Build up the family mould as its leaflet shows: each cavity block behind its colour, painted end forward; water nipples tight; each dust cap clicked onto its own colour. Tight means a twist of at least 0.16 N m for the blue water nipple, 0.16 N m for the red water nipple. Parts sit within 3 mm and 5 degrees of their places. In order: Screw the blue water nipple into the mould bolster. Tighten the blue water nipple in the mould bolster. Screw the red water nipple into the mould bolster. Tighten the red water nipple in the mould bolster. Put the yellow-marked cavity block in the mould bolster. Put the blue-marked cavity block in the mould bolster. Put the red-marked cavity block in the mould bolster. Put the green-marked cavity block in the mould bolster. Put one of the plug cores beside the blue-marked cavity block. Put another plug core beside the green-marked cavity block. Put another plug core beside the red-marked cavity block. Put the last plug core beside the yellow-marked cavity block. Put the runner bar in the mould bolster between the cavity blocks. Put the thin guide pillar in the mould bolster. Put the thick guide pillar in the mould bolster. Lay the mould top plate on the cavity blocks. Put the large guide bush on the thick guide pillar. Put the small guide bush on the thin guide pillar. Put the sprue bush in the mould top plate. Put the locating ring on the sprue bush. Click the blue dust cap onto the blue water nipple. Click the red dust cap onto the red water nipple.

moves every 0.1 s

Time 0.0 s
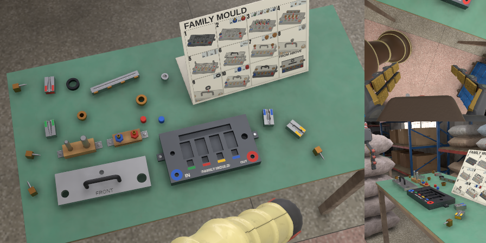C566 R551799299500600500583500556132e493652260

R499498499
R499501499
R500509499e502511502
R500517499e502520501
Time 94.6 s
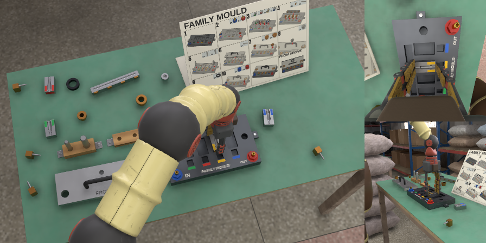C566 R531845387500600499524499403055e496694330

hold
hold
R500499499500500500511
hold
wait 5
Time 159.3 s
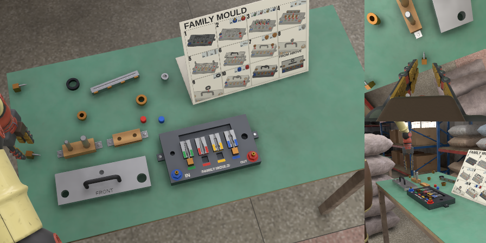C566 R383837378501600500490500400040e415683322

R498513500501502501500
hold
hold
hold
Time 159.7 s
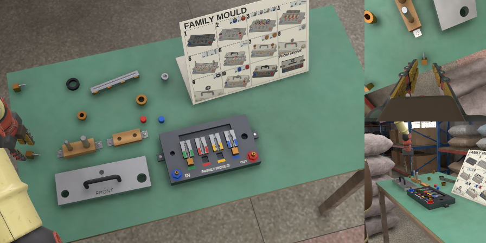C566 R383839379501600500489500401040e414685323

hold
hold
R502499500
R502499500
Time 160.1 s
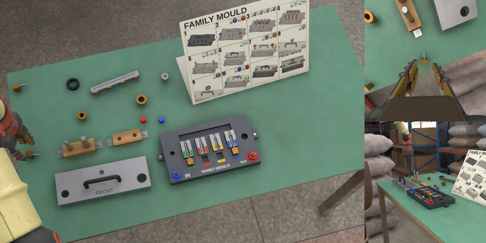C566 R383839379500600500489500401040e414686323

R502499500
hold
hold
hold
R501507500
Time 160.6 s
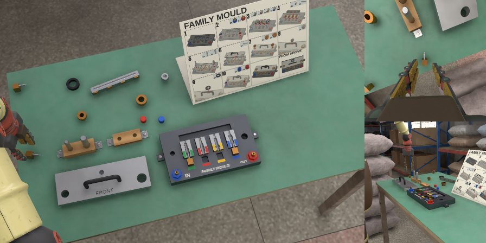C566 R383840379500600500489500401040e414686323

R501515501500501500500
R501518501
R501515501
R502508499
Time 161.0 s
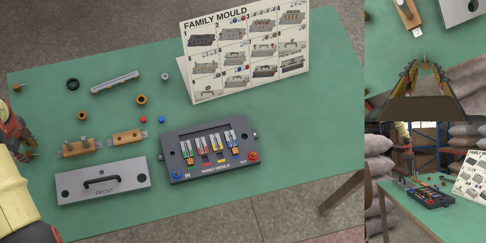C566 R384848379501600500488500401040e412691327

hold
hold
R501498499500500501469
R500499500
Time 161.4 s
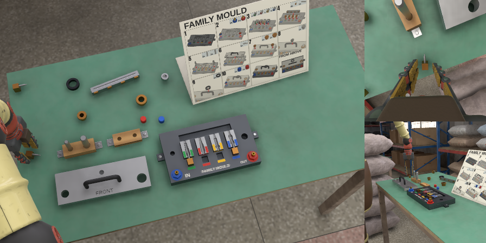C566 R384847379500600500488500401040e412691327

hold
hold
hold
hold
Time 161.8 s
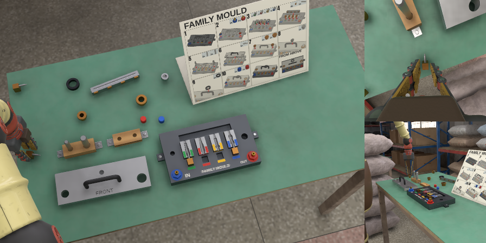C566 R384848379500600500488500401023e412691327

hold
hold
hold
hold
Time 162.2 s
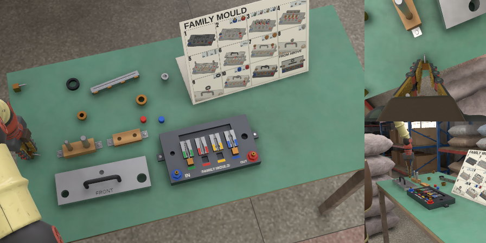C566 R384848379500600500488500401017e412691327

hold
hold
R502486499
R504473499500499500500
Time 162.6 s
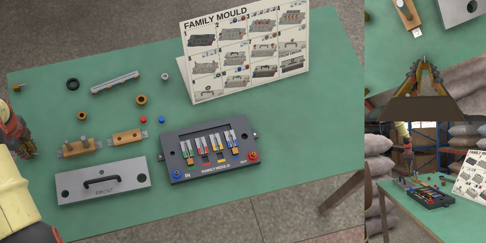C566 R384844379500600500488500401017e413690326

R511457499500496500500
R521450498500492500500
R535454499500486500500
R547466498499481499500
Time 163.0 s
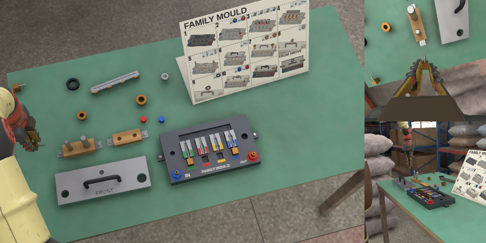C566 R395826378499600501504501400017e422677318

R554479498499479499500
R557489499499478499500
R558495498499477499500
R558498498500476499500
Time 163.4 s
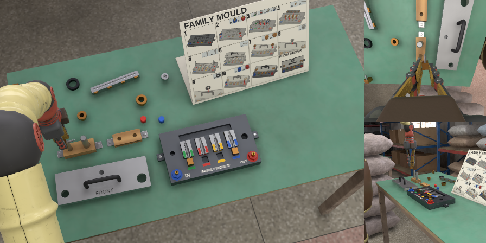C566 R419822378499600500537500407017e435671314

R558499497500476499500
R559499496500477499500
R558498497500477499500
R558498498500477499500
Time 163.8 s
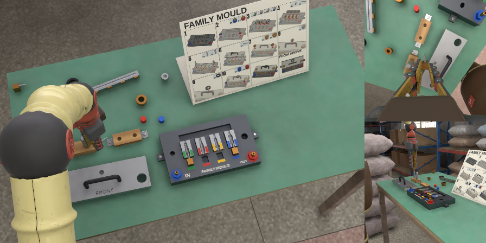C566 R444821377499600500566501425017e447669313

R558499498500477499500
R558499497500476498500
R557499497500476498500
R557499497500477499500
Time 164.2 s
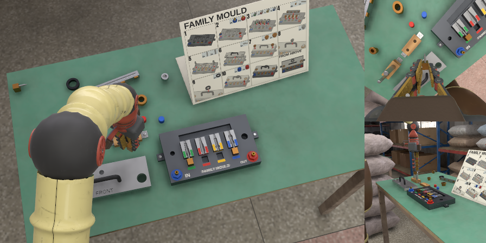C566 R469822376499600499588500452017e459669313

R558499497500477499500
R558499497501476499500
R558499497501476498500
R558499497500477498500
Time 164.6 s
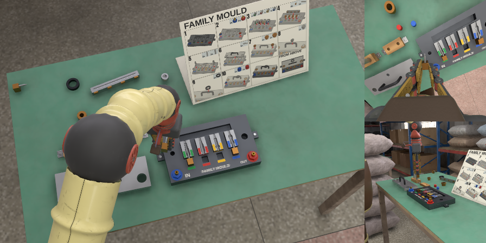C566 R494822375499600500599501485017e471670313

R557503497500477499500
R556509498500477499500
R551519497500479498500
R542527498500483498500
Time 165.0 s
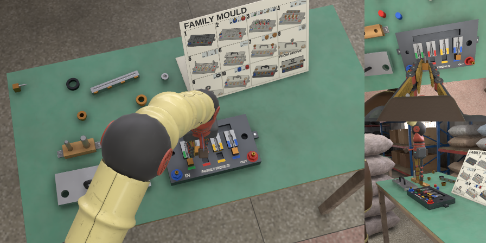C566 R517828374500600499599501517017e484676316

R526529498500489499500
R512524499501495499500
R503513498
hold
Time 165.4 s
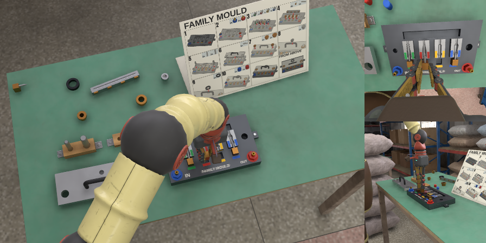C566 R522837374500600500597500524017e490683320

hold
hold
R500503499499500500500
R500508499
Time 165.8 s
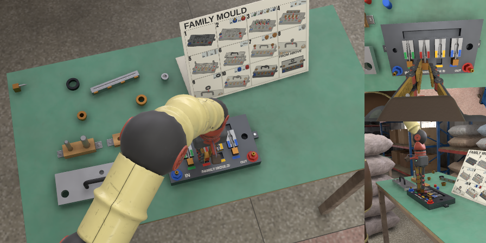C566 R522838373500600499597500524017e490683320

R500509499
R500507499
R500506499
R500507499
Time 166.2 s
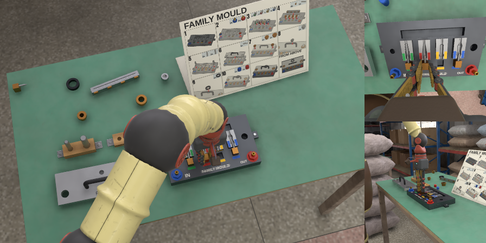C566 R522842373500600499597500524017e491686322

R500504499
hold
hold
R500499499500500499512
hold
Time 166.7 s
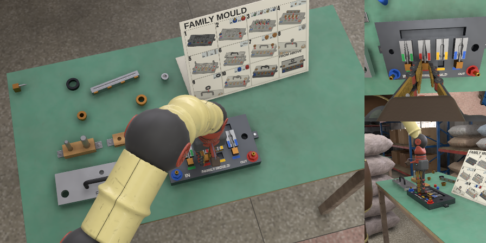C566 R522843373501600499597500524017e491687323

hold
hold
hold
hold
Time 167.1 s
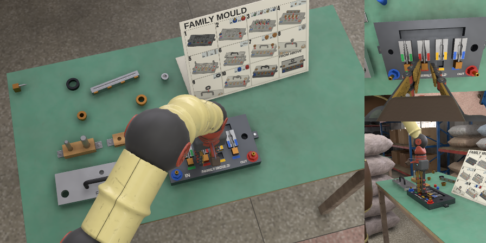C566 R522843374501600499597499524029e491687323

hold
hold
hold
hold
hold
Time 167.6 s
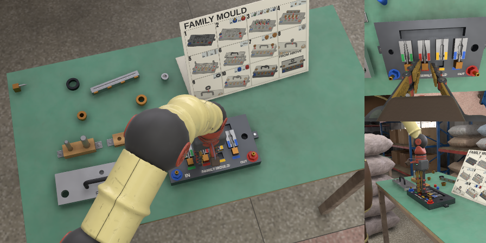C566 R522843373501600499597499524029e491687323

R498488499500501500511
R493477501500502500500
R477475509500506500500
R459481515500511500500
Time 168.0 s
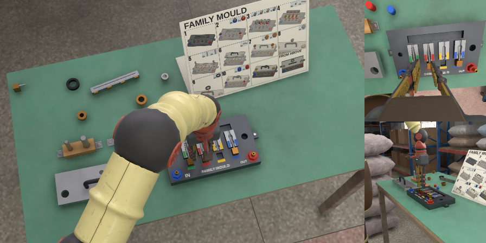C566 R515836376501600499598499517030e487683321

R449490520500514500500
R446496522500515501500
R445499522500516501500
R445498521501516501500
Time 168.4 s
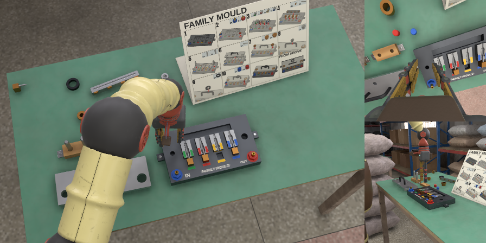C566 R495834385501600498600499498040e474681325

R445498521501516501500
R444499521501516501500
R444499521501515501500
R444498522501515501500
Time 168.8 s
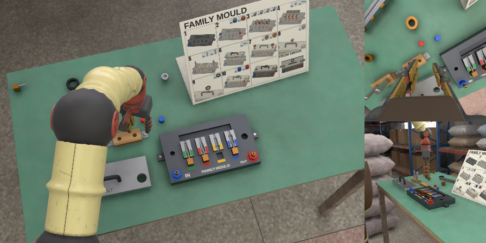C566 R468834396501600499596499472040e461683330

R445498522500516501500
R445499522500516501500
R445499521501516501500
R444499521501516501500
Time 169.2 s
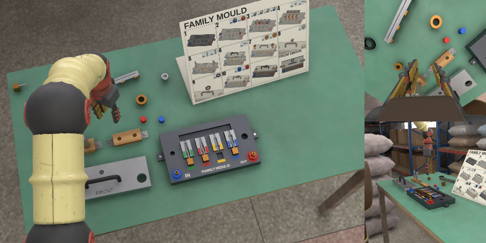C566 R447834405501600498588498452040e449687335

R444498522501515501500
R444498522501515501500
R445498522501516501500
R445498521501516501500
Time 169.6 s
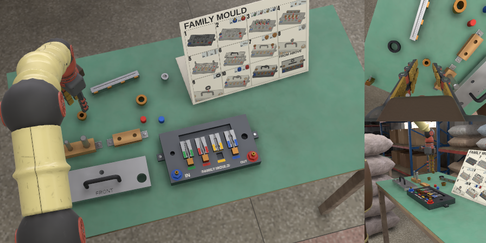C566 R420834416501600499572499431040e436692340

R445499521501515501500
R444498522501515501500
R445498521501516501500
R445499521501516501500
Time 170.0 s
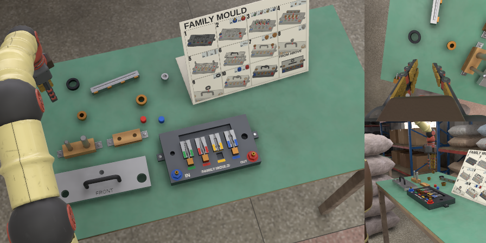C566 R396834426501600499554499416040e424701345

R445499521501515501500
R445499521501515501500
R447501520501515501500
R453504518501513501500
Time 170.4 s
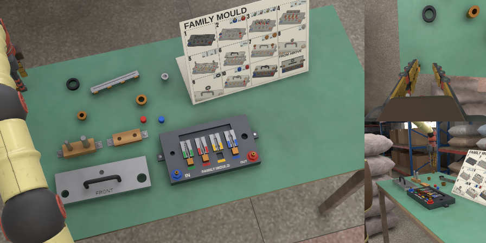C566 R373835436500600499533499406040e412715350

R468510512501509501500
R483513507501505501500
R495508502
R500501500
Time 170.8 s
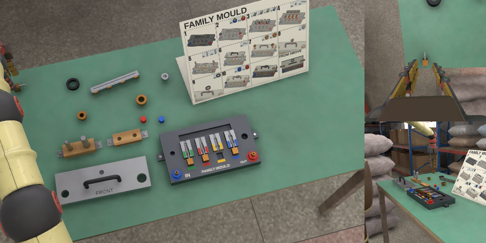C566 R365840439500600500527500404040e406726352

hold
R502499498500500500500
R501499499
hold
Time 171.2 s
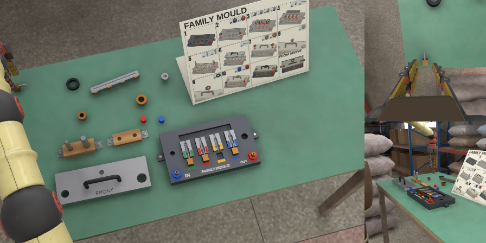C566 R366840439500600500527500404040e406726352

R501500499
R501506498
R500513498
R500516499
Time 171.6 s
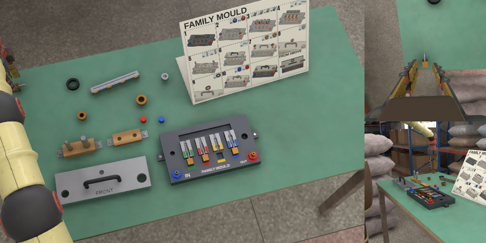C566 R365844439500600500527499404040e406728353

R500514500
R501508499
hold
R501497499501501500500
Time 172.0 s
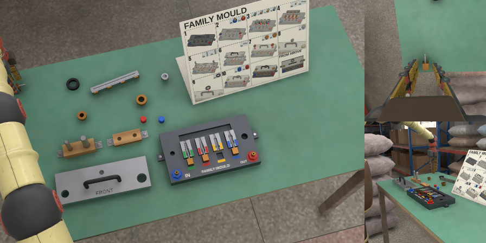C566 R365847439500600500527500404040e406731353

R501497498501501500469
R500498498500500500500
hold
hold
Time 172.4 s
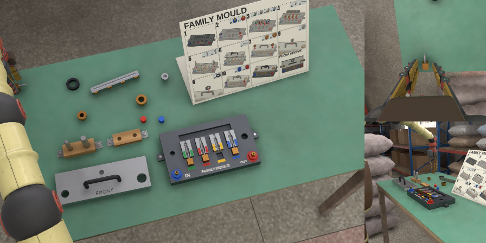C566 R365847439500600500526500404037e406731353

R501498499
hold
hold
hold
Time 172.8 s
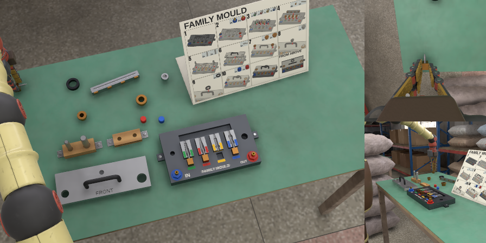C566 R365847439500600500526500404017e406731353

hold
hold
hold
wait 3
R501497498
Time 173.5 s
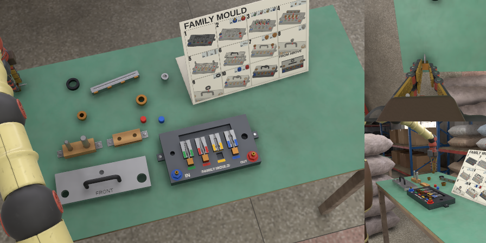C566 R365847439500600500526500404017e406731353

hold
hold
hold
R502485498
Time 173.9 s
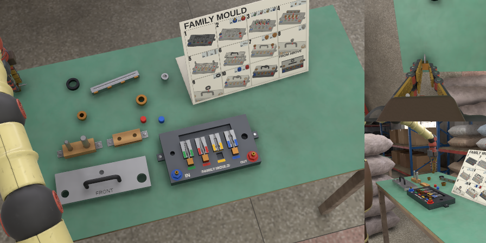C566 R365847439500600500526500404017e406731353

R506472496500498500500
R522463491500494500500
R540466484500490500500
R552474481500487500500
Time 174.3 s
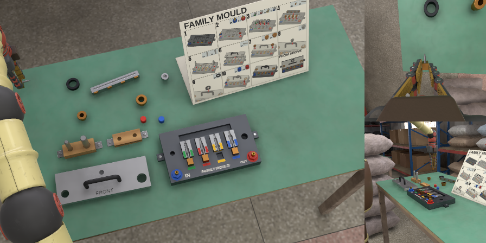C566 R372837437500600501532500405017e412715349

R558485478499485500500
R560494478498484500500
R560497478499484499500
R560499478499484499500
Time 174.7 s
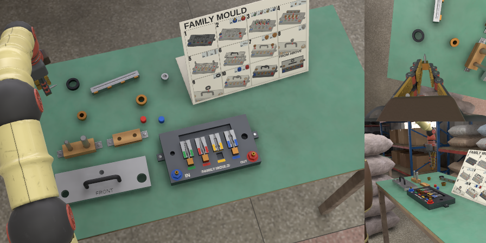C566 R399831426499600500555501416017e425700344

R560498477500484499500
R561498477500485499500
R560498477499485499500
R560498477499484499500
